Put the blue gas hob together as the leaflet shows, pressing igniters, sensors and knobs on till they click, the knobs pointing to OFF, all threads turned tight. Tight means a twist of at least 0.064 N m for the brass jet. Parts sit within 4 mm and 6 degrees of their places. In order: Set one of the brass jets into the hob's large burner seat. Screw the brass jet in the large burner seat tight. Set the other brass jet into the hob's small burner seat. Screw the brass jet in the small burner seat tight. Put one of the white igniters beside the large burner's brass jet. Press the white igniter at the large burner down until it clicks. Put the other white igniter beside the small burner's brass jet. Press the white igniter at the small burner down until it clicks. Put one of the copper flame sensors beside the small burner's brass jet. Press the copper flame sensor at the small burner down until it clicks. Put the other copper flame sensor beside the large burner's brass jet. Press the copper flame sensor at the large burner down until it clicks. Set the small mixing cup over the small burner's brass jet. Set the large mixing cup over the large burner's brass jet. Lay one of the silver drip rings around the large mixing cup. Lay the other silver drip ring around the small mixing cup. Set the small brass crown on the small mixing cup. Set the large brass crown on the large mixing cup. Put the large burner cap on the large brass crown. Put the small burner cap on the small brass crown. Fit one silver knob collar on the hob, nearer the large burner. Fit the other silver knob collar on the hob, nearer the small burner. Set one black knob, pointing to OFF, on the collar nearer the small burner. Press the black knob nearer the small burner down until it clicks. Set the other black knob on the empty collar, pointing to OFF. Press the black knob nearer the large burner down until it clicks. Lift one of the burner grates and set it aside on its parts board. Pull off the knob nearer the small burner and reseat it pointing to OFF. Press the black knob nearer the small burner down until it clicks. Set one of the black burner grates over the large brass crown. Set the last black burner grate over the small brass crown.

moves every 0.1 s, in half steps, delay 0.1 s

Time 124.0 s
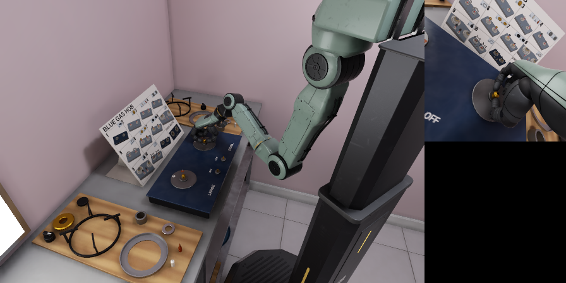C537 R496697517500600500405500531007t516537628i531573631m508553591r486550582e571664443

Rt497506500i502494499
Rt503507499i497493498
Rt505508499i495493498
Rt505505499
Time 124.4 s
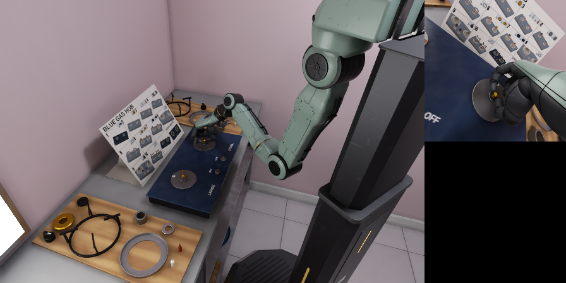C537 R496697517500600500405500531000t512544628i534565630m508553591r486550582e571664443

Rt505503499i497497499
Rt506502498i497498498
Rt507502498i496498498
Rt507502498i495498498
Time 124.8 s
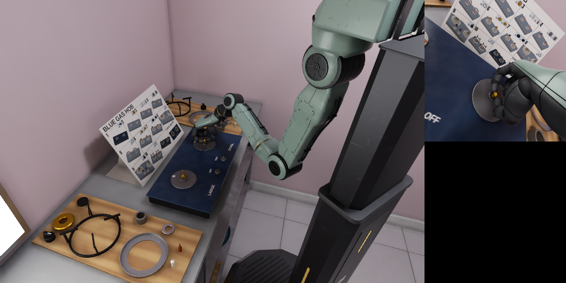C537 R496697517500600499405500531000t514543628i531567630m508553591r486550582e571664443

Rt508503498i495497498
Rt508504498i496497498
Rt507504498
Rt506504498
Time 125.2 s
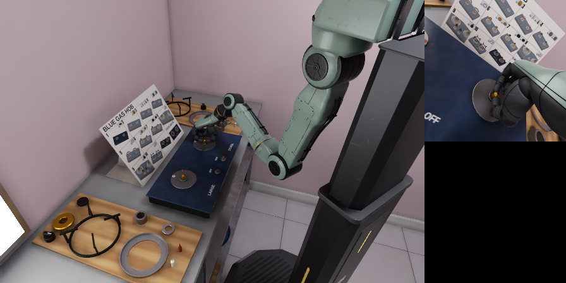C537 R496697517500600500405500531001t519541629i526568631m508553591r486550582e571664443

Rt503498500i498502500
Rt503496500i499505500
Rt502496500i499506500
Rt497498500i502504500
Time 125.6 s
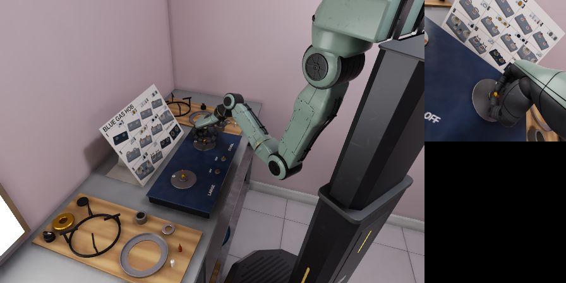C537 R496697517500600500405500531007t524537629i524573631m508553591r486550582e571664443

Rt491500500i507500500
Rt487502500i511496500
Rt489504500i510495500
Rt495505500i505494499
